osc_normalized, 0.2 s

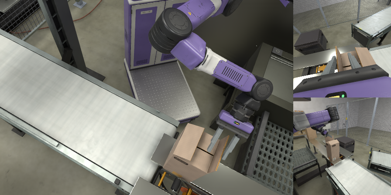R 841 -200 392, 53 -54 -66, -71 -71 1, 44. Camera 937 -554 1158, -43 20 -88, 29 96 8

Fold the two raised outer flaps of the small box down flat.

[-0.078, -0.081, -0.027, 0.000, 0.000, -0.001, 0.20]
